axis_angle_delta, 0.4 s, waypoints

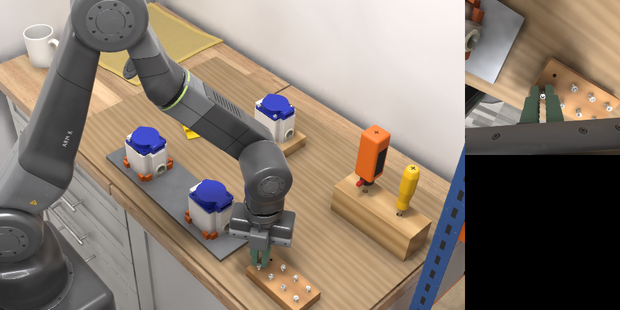R 404 -268 57, 0 0 -100, 59 -81 0, 7. Base. Camera -133 -793 991, 49 56 -67, 75 -66 1

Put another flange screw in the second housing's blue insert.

position: 0.1 1.2 5.5; gripper: 0.5
base: 0.0 0.0 0.0
